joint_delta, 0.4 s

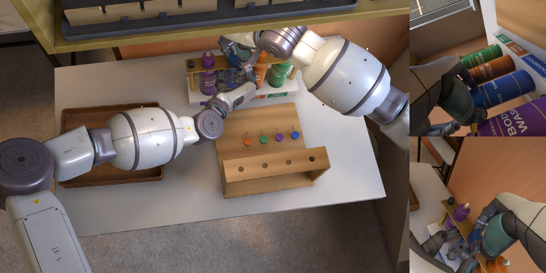R joints 93 37 -66 92 61 -67 22, 834 -78 221, 1 1 -100, 86 51 1, 23, tips 19 37 153, 30 79 154, 6 81 154. L joints 110 28 -116 101 -24 -38 37, 831 -80 164, 96 0 -26, 0 100 0, 27, tips 22 -26 153, 22 -91 154, 8 -55 79. Torso joints 481. Base. Camera 263 77 1195, 33 -4 -94, -13 -99 0

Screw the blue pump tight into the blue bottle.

R492490495522403451663485t508534487i499476491m500486495 L500499501498501500501485t505463490i506536489m500500500 B500500500
